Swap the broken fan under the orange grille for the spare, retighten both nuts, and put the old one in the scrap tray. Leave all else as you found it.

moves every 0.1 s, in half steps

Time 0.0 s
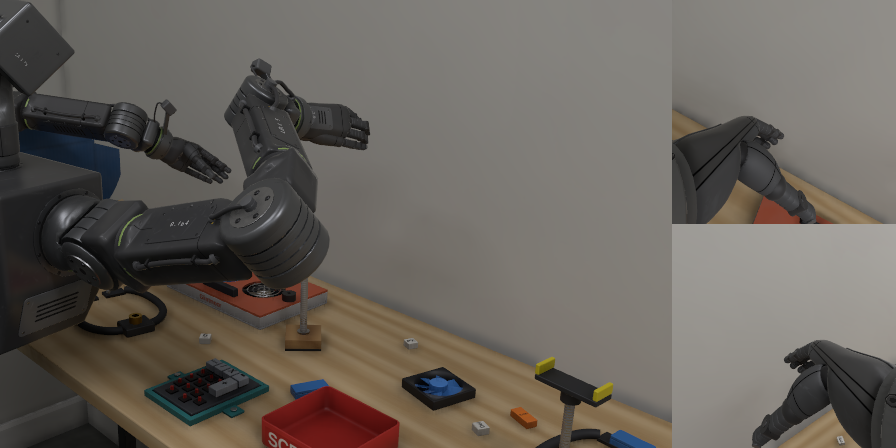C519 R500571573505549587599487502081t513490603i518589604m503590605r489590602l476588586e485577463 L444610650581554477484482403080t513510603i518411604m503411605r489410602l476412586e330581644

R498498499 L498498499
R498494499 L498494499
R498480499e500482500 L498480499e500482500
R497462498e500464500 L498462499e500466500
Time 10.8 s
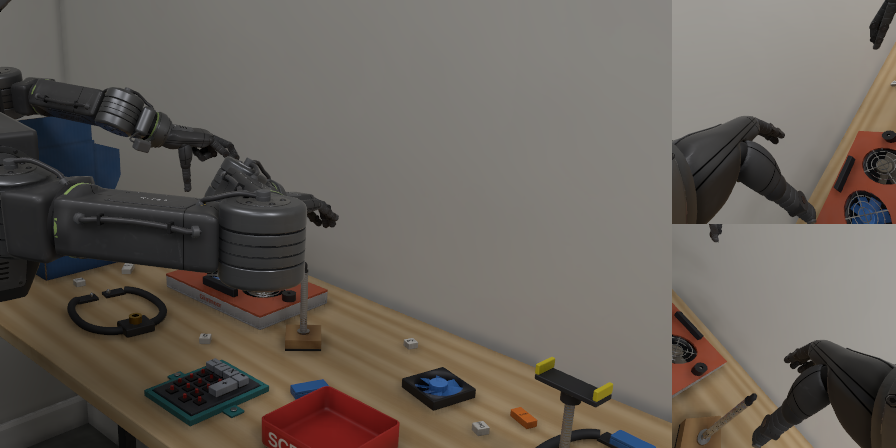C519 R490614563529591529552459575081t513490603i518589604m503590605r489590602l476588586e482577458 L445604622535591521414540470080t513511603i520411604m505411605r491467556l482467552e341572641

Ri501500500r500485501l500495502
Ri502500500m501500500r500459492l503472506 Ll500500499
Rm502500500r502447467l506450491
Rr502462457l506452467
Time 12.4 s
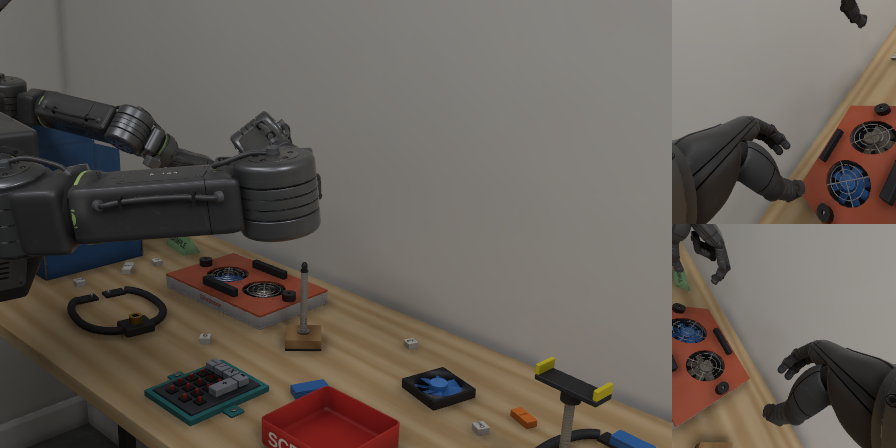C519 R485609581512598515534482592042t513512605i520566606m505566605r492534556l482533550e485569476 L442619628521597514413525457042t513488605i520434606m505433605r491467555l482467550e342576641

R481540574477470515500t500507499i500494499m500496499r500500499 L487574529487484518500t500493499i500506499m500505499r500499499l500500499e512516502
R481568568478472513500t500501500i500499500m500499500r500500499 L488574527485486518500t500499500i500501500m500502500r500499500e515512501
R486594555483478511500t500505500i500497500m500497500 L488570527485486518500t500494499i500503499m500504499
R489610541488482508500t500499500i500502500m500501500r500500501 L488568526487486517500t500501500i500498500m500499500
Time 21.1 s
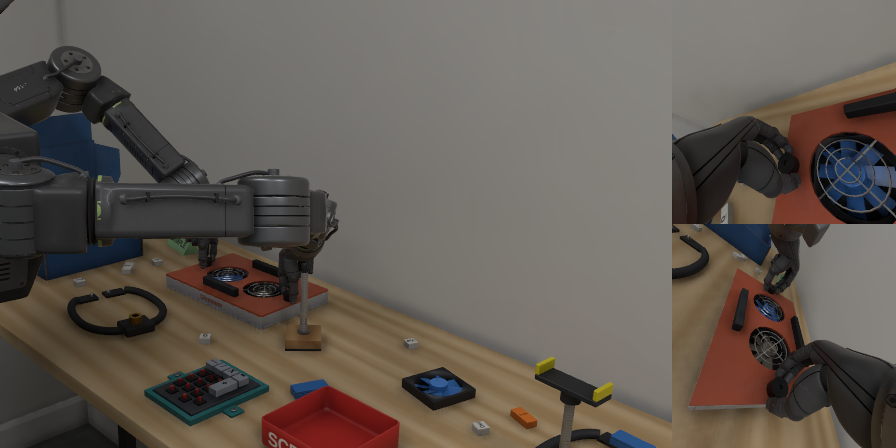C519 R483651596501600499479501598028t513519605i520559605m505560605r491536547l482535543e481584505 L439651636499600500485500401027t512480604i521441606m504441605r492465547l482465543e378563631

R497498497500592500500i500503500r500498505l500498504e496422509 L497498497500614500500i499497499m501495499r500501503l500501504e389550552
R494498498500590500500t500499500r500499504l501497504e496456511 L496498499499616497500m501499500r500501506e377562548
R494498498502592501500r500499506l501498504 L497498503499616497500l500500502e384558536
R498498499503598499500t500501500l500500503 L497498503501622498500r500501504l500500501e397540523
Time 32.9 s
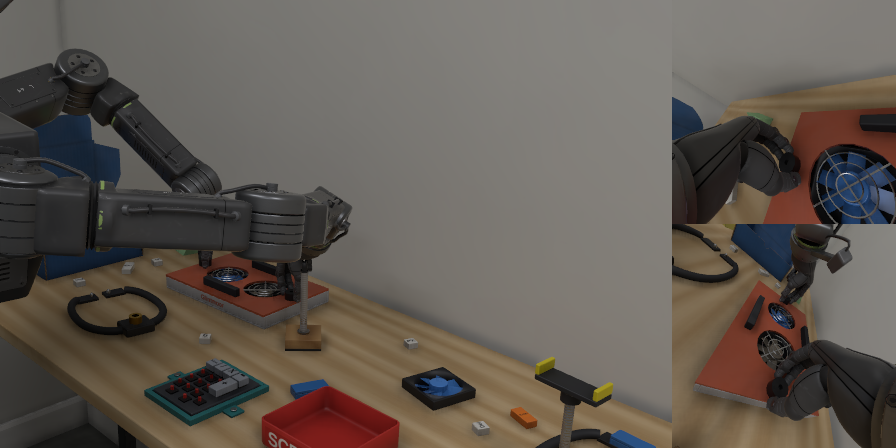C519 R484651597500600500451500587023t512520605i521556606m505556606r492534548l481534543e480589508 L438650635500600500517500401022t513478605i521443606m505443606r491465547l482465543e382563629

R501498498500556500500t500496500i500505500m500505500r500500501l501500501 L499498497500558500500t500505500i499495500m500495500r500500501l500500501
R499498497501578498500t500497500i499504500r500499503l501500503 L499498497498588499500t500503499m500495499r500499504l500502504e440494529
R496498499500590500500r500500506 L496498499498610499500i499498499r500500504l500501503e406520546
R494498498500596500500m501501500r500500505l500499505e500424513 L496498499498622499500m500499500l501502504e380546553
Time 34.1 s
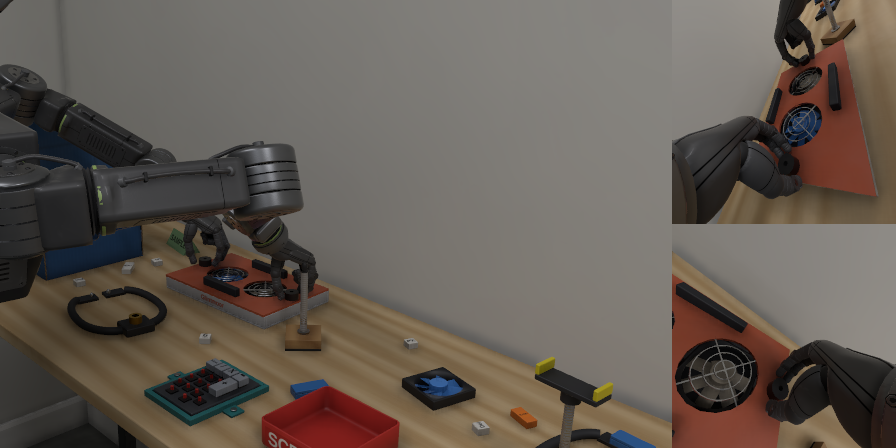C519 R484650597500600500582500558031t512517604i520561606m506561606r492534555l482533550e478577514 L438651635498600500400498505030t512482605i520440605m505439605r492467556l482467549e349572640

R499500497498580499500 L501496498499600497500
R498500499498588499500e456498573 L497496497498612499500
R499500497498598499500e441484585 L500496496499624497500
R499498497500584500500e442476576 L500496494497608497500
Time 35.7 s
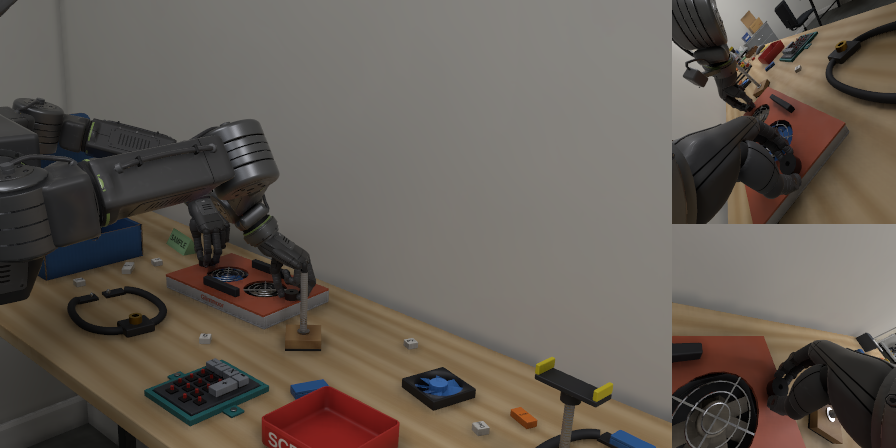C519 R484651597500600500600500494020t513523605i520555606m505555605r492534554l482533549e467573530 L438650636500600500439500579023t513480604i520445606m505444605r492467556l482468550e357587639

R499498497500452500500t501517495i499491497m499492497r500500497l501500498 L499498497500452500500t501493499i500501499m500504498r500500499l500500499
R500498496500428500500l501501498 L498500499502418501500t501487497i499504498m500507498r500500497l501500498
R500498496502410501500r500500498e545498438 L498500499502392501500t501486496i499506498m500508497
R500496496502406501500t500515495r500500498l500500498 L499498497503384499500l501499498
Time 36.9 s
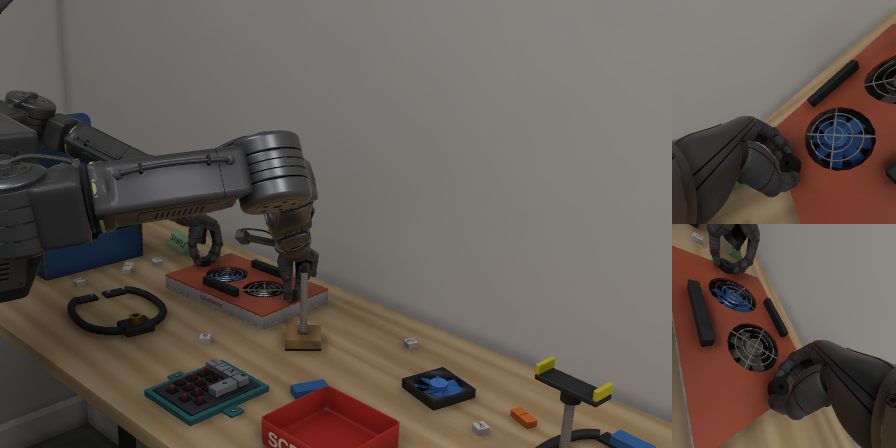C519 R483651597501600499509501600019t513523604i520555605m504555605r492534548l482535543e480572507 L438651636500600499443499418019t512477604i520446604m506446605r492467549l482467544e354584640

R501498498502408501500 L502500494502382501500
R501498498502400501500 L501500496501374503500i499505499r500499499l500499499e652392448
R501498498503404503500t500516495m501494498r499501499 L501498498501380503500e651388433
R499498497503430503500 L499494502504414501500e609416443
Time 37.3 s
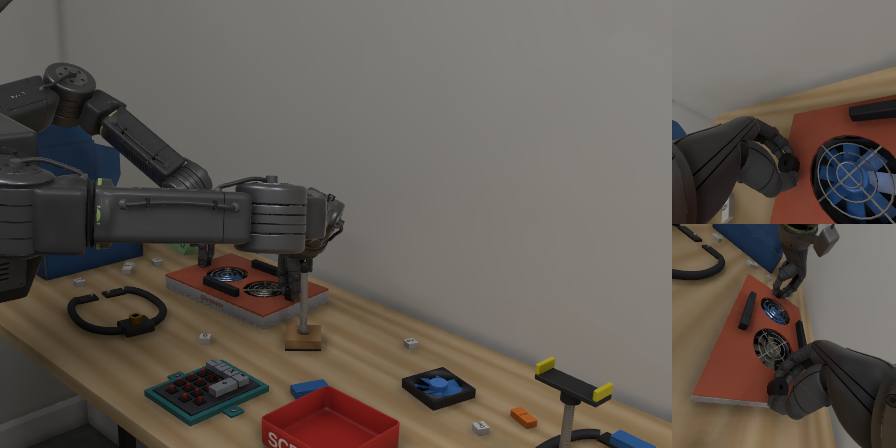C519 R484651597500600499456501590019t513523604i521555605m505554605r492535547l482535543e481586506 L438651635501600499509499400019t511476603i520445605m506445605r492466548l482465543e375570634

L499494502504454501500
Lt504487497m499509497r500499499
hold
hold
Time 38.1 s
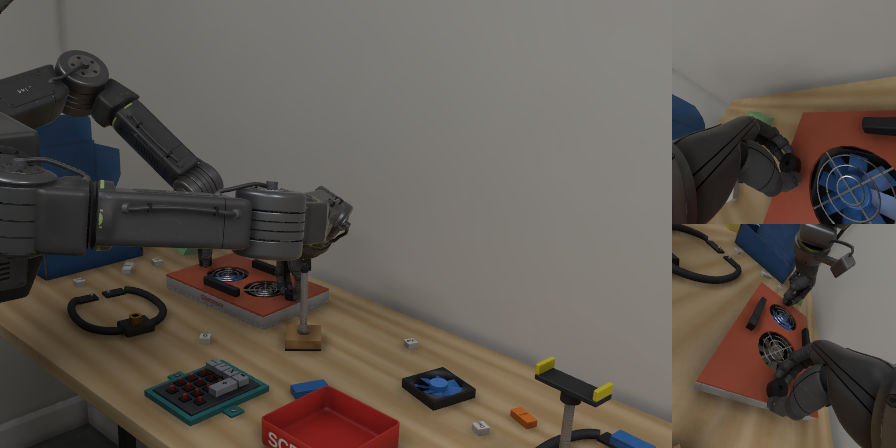C519 R484650597500600500450500586022t512521605i521556606m506556606r491535547l482535543e480589508 L439650636499600500518500402021t513478604i520444605m505444605r492465547l482465543e382564629

R499498497500530500500t500499500i500502500m500503500 L500498496500530500500t499502500i500498500m500498500
R499498497498552499500t500499500i500503500m500503500 L499498497500552500500t500503500i500498500m500498500
R499498497500572500500t500497500i500505500m500504500r500500501l500500501 L497498497500580500500i500498500m501498500e444502530
R496498499500586500500i499504500r500501504l501497503 L497498497498602499500m501498499e410526547
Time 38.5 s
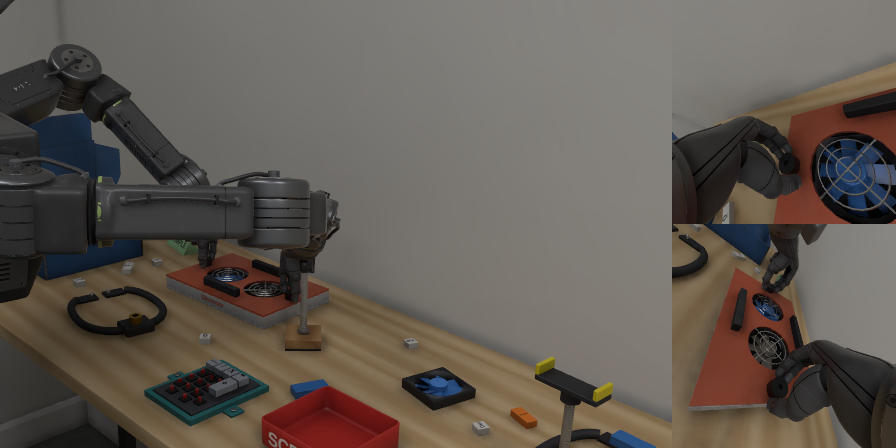C519 R484650597501600499472501596027t512520605i521559605m506559606r491535547l482535543e481584505 L439650635499600500493500400026t512481604i520442605m505441605r492465547l482465543e379562630

R497498497502592501500r500499505l500499503e502430507 L497500497498616499500e383548555
R494498498502594501500r500499503l500498505e496464509 L498498499498620499500e377568550
R496498499502596501500r500500502 L497498501501620498500m500501500e382560537
R500496500503600499500r500500502l501499503 L497498501501624498500e402544523
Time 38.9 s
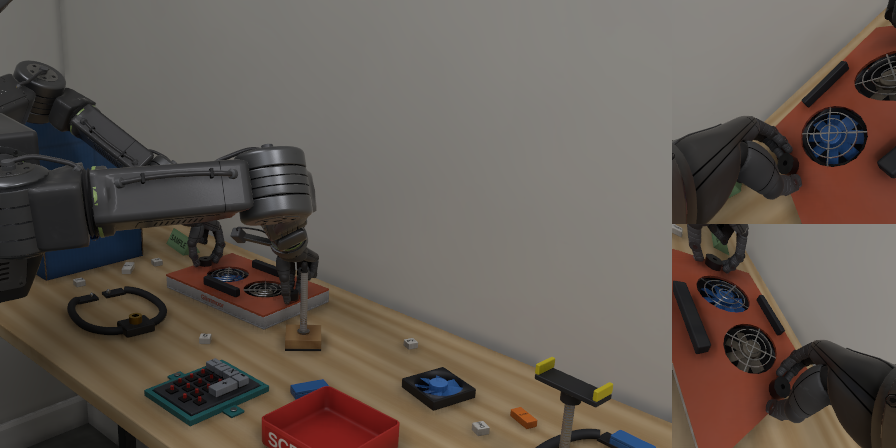C519 R483651596500600499532501595031t512518605i520561606m506561606r491534552l482533548e481576505 L439650635498600500425498434028t512481604i520441605m506440605r492465547l482465543e359570639

R502496501503602499500 L497498501499626497500r500501501e425522512
R502496501503594499500r500500502l501500501 L498498499499614497500
R500498500503582499500r500500502l500500501 L499498502499600497500
R499500497501574498500 L501496503499590497500e497512501
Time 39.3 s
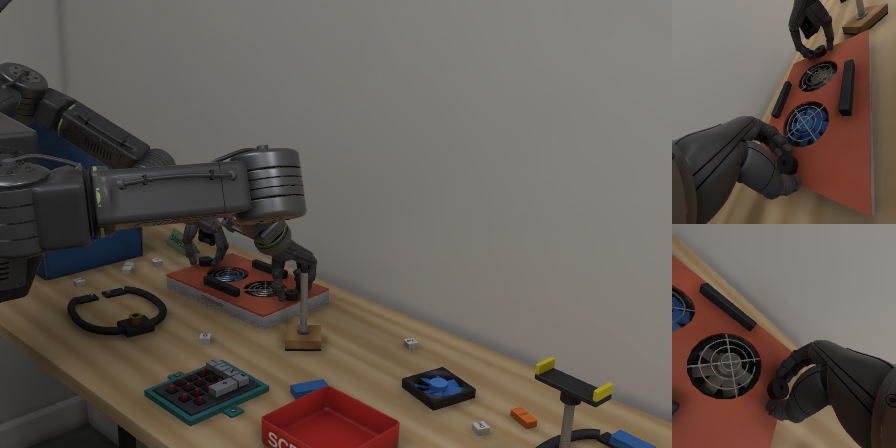C519 R484650597500600500576500565031t512518605i520561606m506561606r492534555l482533550e479577511 L438651635498600500400498494028t512481604i520441605m505440605r492466548l482465543e350572640

R499498497500574500500 L504496501501590498500e492554504
R499498497500578500500e472506558 L500498500499596497500m500499500r500500501l500500501
R498500499500584500500e461494569 L497498497499606497500t500501500i500499500r500500502l500501502e518582498
R498500499498594499500e444474588 L497496497496620499500r500500504l500502505
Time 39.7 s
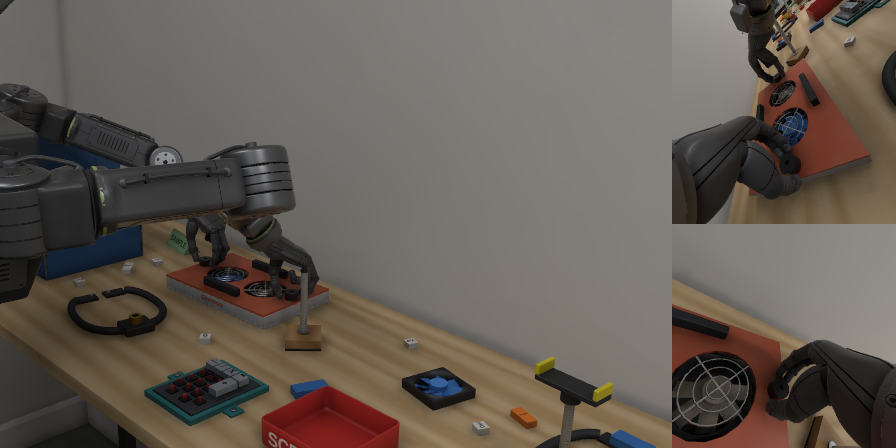C519 R484650597500600500597500524031t512518605i520561606m506561606r492534555l482533550e475578519 L438650636498600501412498548029t512482604i520440605m505440605r492466549l482466544e350581641

R499500497498592499500e438470586 L500496494497620497500i500499500
R499496497498566499500 L500496494497586497500
Lr500500502
R500496496500510500500 L500498496l501500501
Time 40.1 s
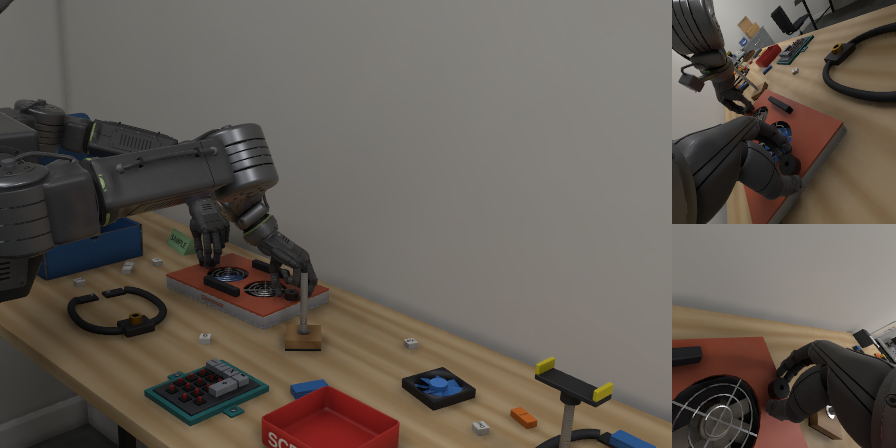C519 R484650597500600500599500488031t512518605i520561606m506561606r492534555l482533550e467574530 L438650636500600499443500582029t512482604i520440605m505440605r492466553l482467548e358587639

Lr500500502l501500501
Ll500500501
Rt501505500i500495500m500495500 Lt500497500i500504500m500503500r499500502l500500502
R499500497500498500500t501506500i500494500m500494500e497496503 Lt500496500i500505500m500505500
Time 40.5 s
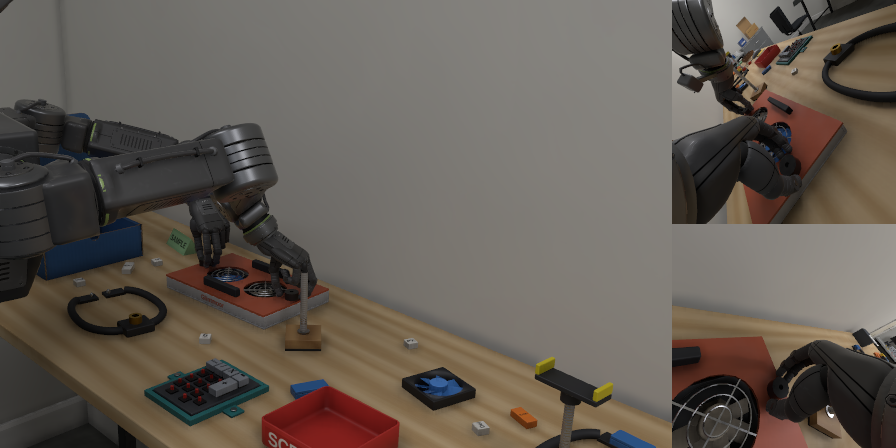C519 R484650597500600500599500488027t512520605i520559606m506558606r492534555l482533550e467574530 L439650635500600500444500583027t512481604i520442605m505441605r492466555l482467550e359587639

R498500495500496500500i500494500m500494500e497492503 L498498499502496501500t500496500i500505500r500500501
R498498495t500505500i500494500e497490501 Lt500496500i500505500m500505500
R498498495500494500500t500503499i500498499m500498499 L498498499500494500500t500501500i500505500m500505500
R499498497500492500500t500508498i499495499m499495498r500500499l500500499 L499498497500494500500t500499500i500501500m500501500
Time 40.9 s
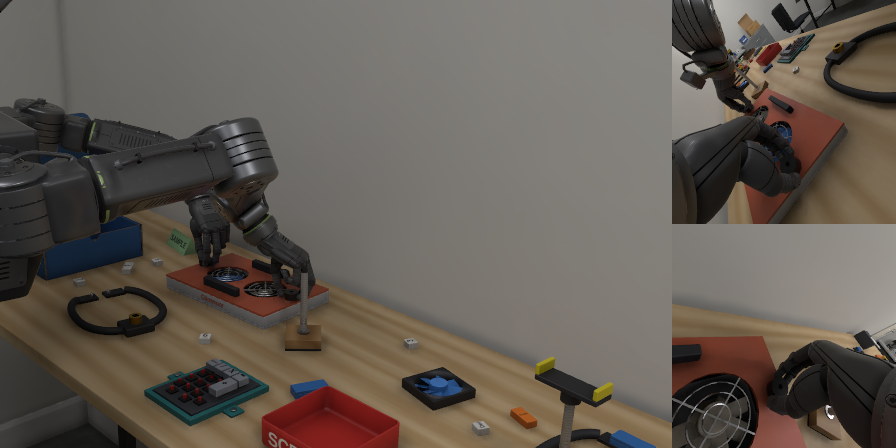C519 R483650596500600500600500491022t513522605i520556606m506556606r492534555l482533550e467573530 L439650636499600500442500581021t512480604i521446606m506445606r492466555l482467550e358587639

R499500497500486500500t501514495i499492497m499492496r500500497l501500498 L499498497500486500500t501493498i499503498m500503498r500500499l500500499
R499498497500470500500t501516495i499491497m499491496 L499498497502468501500t501486497i498506498m499505497r500500497l501500498
R500498496500448500500i499490497m500491497l501501498 L499498497502444501500t501485496i498508498m499507497
R500498496502424501500r500500498l501500498e541498443 L498498499502412501500l501500498
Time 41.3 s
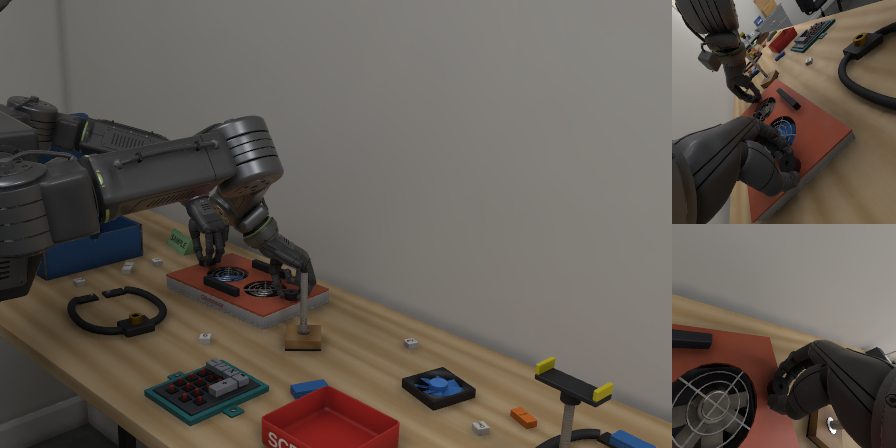C519 R483651596500600499599500511019t513524604i521555605m505555605r492534552l483533548e469572528 L438650636499600501425499567019t512477604i520446605m505445605r492466553l483467548e355586640

R499498497502408501500r500500498e548508428 L498498499503390499500t501488497i499508498r500500498l500500498e448456508
R499496497502406501500t500515495r500500498l500500498 L499498497501384498500t501490498i499507498r500500498
R499496497500412500500 L500498496499390497500t501489497i499508497r500500498l500500498e477462504
R499498497500412500500r500500498l500500498e522498465 L498500495499392497500t501486496i499509497m500508498r500500498e485502501
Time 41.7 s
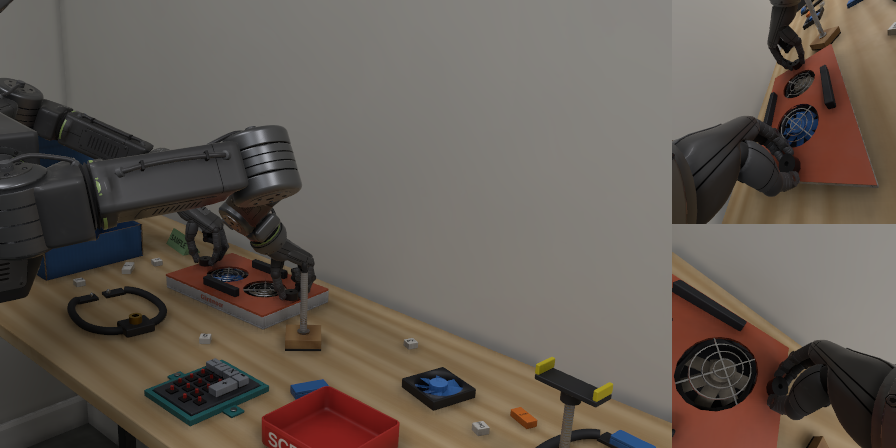C519 R483650596500600500583500555019t514523604i521555605m505555605r492534550l482533546e476572516 L438650636498600501401498515019t512477604i520446605m505445605r492466551l482467547e347578641

R499498497500406500500 L498500495501382498500t502486496r500500498l501499498
R499498497502398501500e519494454 L499498497501372496500m500508497r500500498
R500498496501398503500m500493497r500501498l500501499e518508458 L500498500503370497500m500509497l500499498
R500498496502402501500 L500498500503374497500
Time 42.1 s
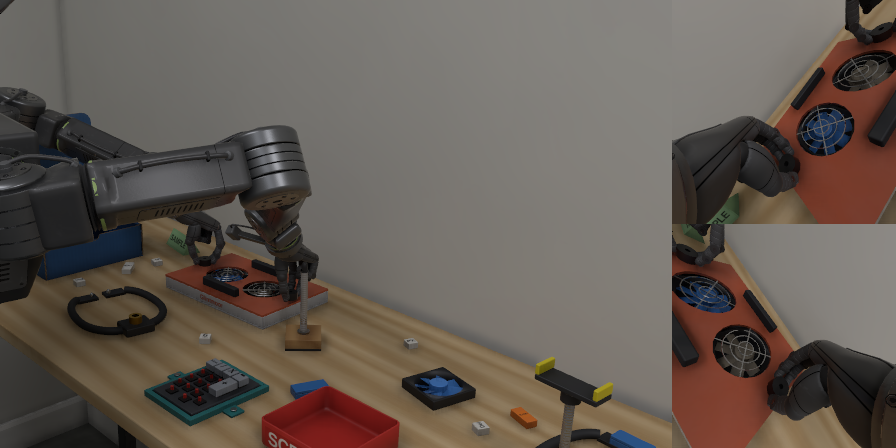C519 R483651596500600499533501594019t513524604i521555605m505555605r492534548l482533544e480570509 L438650636499600499420499440018t511477604i521447605m505445605r492466549l482466544e348582641

R501498498502406501500e514550473 L501498498503378499500t504486496r499499499e588508488
R500498500502410501500 L500498496502382501500e603476483
R501498498502406501500 L500500494501380503500
R501498498502398501500 L500500496501374503500e656386443
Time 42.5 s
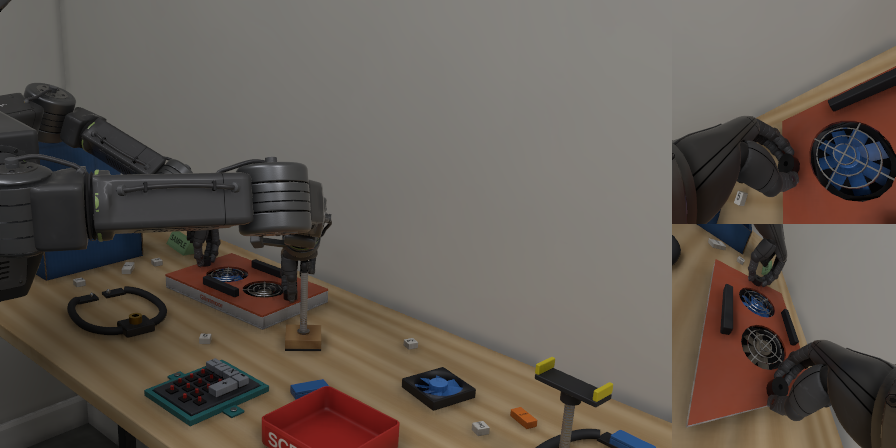C519 R483651596501600499480501598019t513523604i521555605m506554605r492535548l482534544e482580505 L439651635500600499477499403018t511476604i521447605m505445605r491466548l482466544e364580638

R499498497504406501500 L498498499503384503500e645392433
R497496497504438501500 L497496501504422501500t505487497r500499499l500499499
R497498497502470501500 L498496499
hold
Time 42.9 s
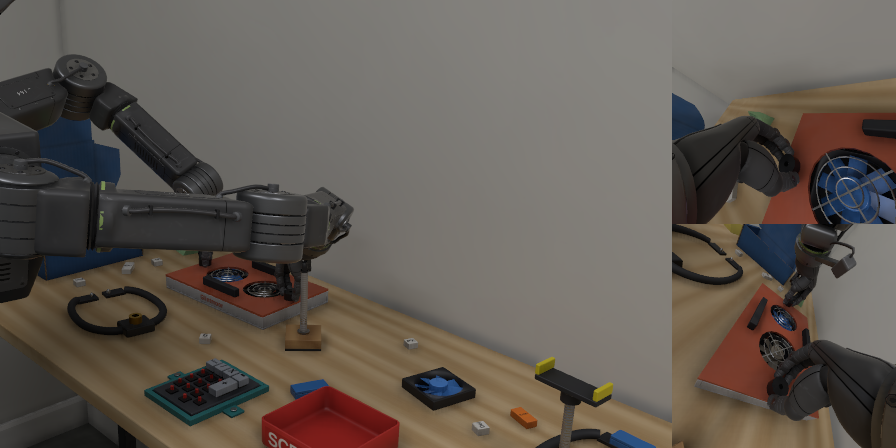C519 R484651596500600500448500585019t513523604i521555605m506554605r492535548l482534544e480589508 L439650636500600500520500402018t512477604i521447605m505445605r491465547l482465543e381566630

hold
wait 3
R497496497
hold
hold
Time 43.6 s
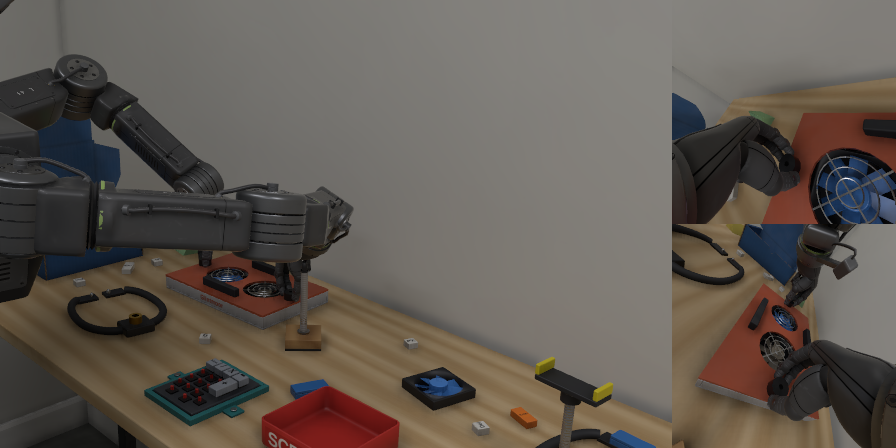C519 R483650596500600500447500585019t513523604i521555605m506554605r492535548l482534544e480589508 L439650636500600500520500402018t512477604i521447605m505445605r491465547l482465543e381566630

R499496497500502500500t499513497i498493498m500495499r500501500 L498498495t503488497i498506499m500506498r500499500e509492493
R497496497500504500500t500505499i499497499m500498499 L498498495500502500500t501496499i499502499m500502499e512486490
R497496497500506500500t500499500i500501500m500501500r500499500 L498498495500506500500t500501500i500500499m500499500r500501500e512484490
R499496497500512500500r500499500 L498498495500512500500i500500499m500499500r500501500e507484492
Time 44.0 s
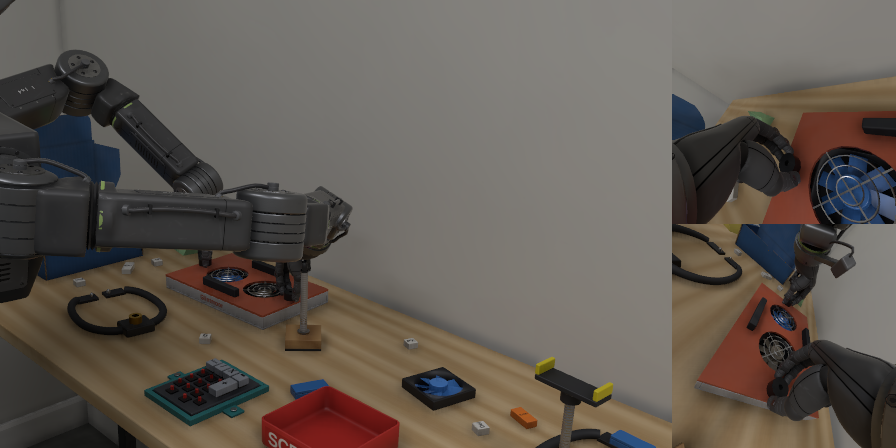C519 R483650596500600500449500586021t513522604i520556605m506555605r492535548l482534544e480589507 L439650635500600500519500402020t513477604i520445605m505444605r492464547l482465543e382564629

R499496497500530500500t500499500i500502500m500502500 L498498495500530500500t500502500i500499500m500499500
R499498497499552497500t500498500i500502500m500502500 L497498497500552500500t500503500i500499500m500499500
R496498499501572498500t500496500i500504500m500504500 L499498497500580500500t500505500i500496500m500496500r500500501l500500501e444502530
R496498499500586500500t500497500 L499498497500602500500t500503500i500496500m500496499r500500503l500501502e412524546
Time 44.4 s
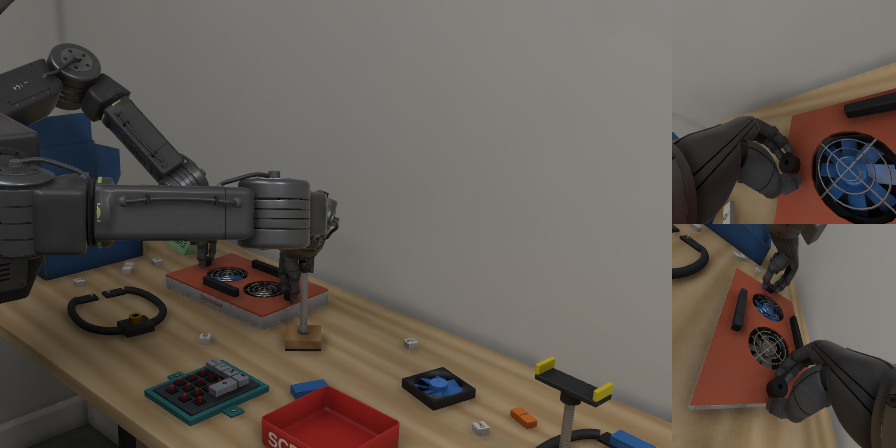C519 R484650596501600499478501598028t513519604i521559605m506559605r492534548l482534544e481584504 L439650635499600500485500401028t512481604i521441605m505440606r492465548l482465543e378561630

R496498499502592501500r500500503l500500501e500430506 L499500497500616500500t500502500i499497500r500501503l501502503e385554555
R494498498501594503500l500499504e498466506 L497500501500620500500m500499500r500501505l501501504e374566551
R496498499502596501500r499501504 L497498503498622499500e379562538
R500496500502604501500i499500500r500499504 L497498503498628499500r500500503l500500502e397542523
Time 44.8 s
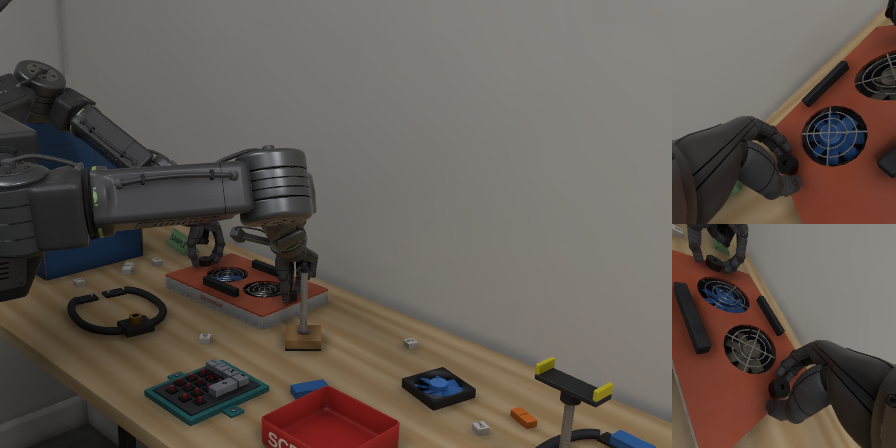C519 R483650596500600499526501597031t513518604i521561606m506560605r492535551l482533547e482576505 L438650635498600500431499427030t512482604i520439605m505438605r492466552l482467547e359570639

R502496501503604499500r500499504 L498498499499628497500r500500502l500500501e425524512
R502496501503594499500l500500501 L498498499500616496500r500500502l500500501
R500498500501582498500l500500501 L499496502500600496500l500500501
R499498497501574498500r500500501l500500501 L501496503499590497500l500500501e496506500
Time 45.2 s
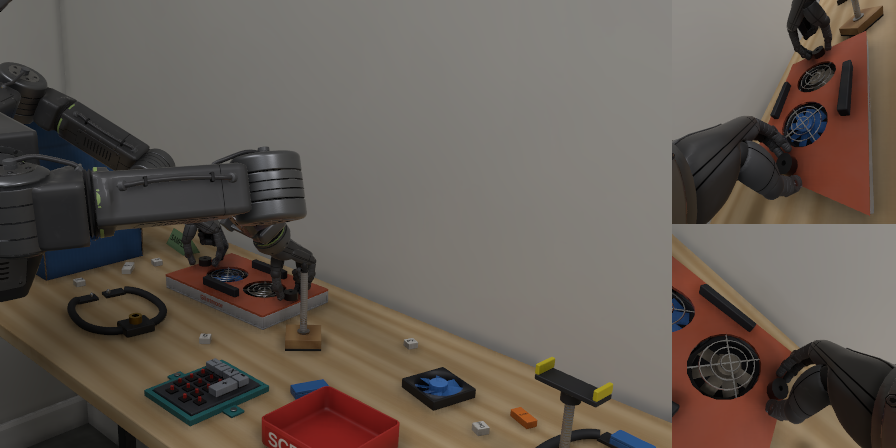C519 R483650596500600500576500564031t513518604i520561605m506560605r492533555l482533548e480578510 L438651635498600500400498495031t512482604i520439605m505439605r492466555l482467549e350571640

R499500497500574500500l501500501e477504551 L504496501501590498500r500500501l500500501e492554504
R499500497500576500500l501500501e468490563 L502498501501594498500l500500501
R498500499500582500500e460482573 L498496499499604497500e513582499
R499498497498592499500l500500501e445472584 L498496499496618499500
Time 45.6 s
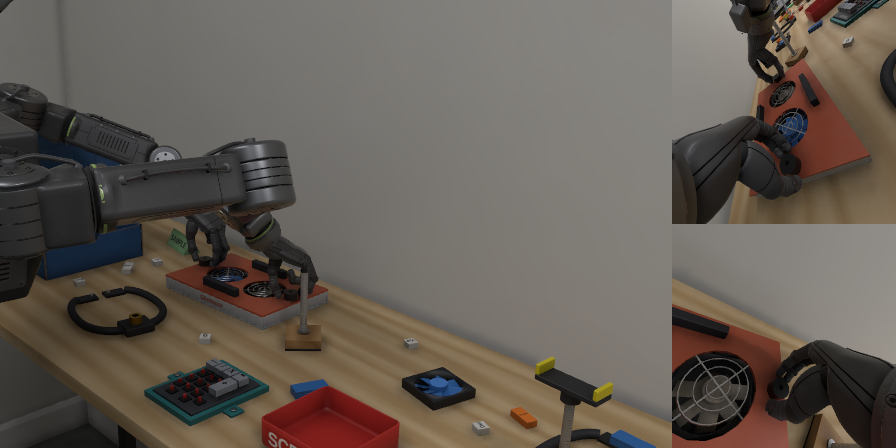C519 R483650596500600500597500524031t513518604i520561605m506560605r492533555l482533549e475577519 L438650636498600501413498549031t512482604i520439605m505439605r492466556l482467550e350580641

R499498497498592499500e439474584 L498498495496618499500
R499496497498566499500 L501496492497584497500
hold
hold
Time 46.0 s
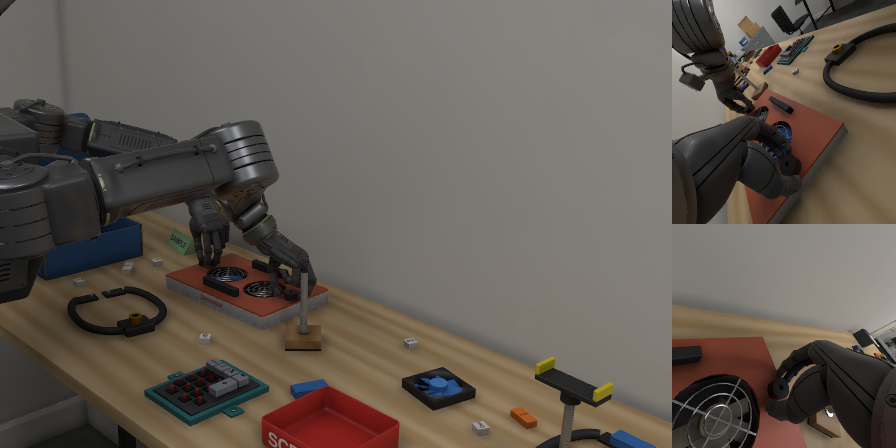C519 R483650596500600500599500489031t513518604i520561605m506560605r492533555l482533550e467574530 L438650635500600500443500582031t512482604i520439605m505439605r492466556l482467550e358587639

L500498496
hold
hold
hold
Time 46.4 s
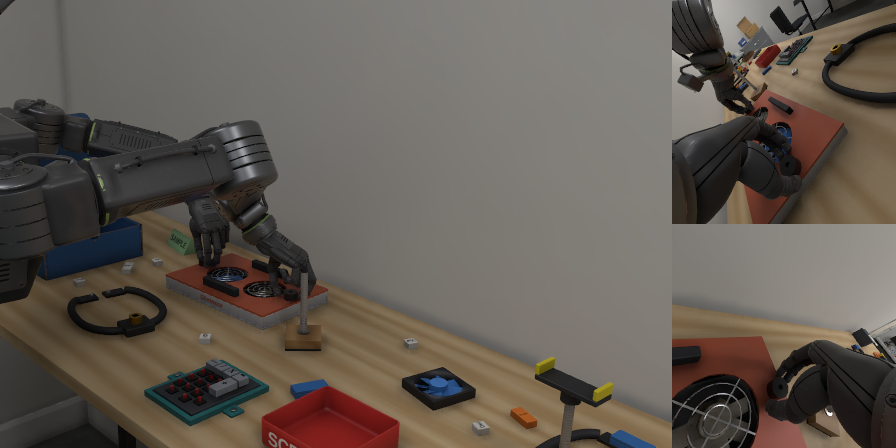C519 R483650596500600499599500488031t513518604i520561605m506560605r492533555l482533550e467574530 L438650635500600500443500582031t512482604i520439605m505439605r492466556l482467550e358587639

Rt500501500i500498500m500498500e497496503 L498498499t500499500i500501500m500501500
R499498497503498499500t500505500i500495500m500494500 L497498501502498501500t500495500i500505500m500505500
R499498497503496499500i500495500e497490503 L497498501502496501500
R499500497500494500500t500504500i500494500m500494500e497494501 L498500499502494501500t500496500i500505500m500505500
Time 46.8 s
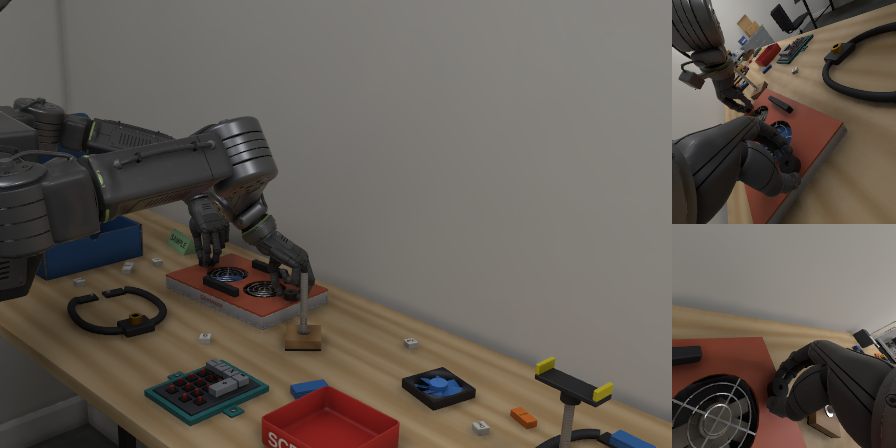C519 R483650596501600500599499490023t513521604i520557606m506557606r492533555l482533550e467572530 L438650636500600500442499582023t512478604i520443605m505443606r492466556l482467550e358586639

R499500497500492500500t500504500i500498500m499500499 L501498498500492500500t500496500i500505500m500505500
R499500497500488500500t500503499i500498499m499497498 L501498498500488500500t500501500i500505500m500501500
R499500497500472500500t500508498i500495498m499495498r500501499l500500499 L499498497500474500500t501495499i500502499m500502499
R499498497500454500500t501513496i499492497m500491497r500500497l501500498 L499498497500452500500t501489497i499504498m500505497r500500498l501500498
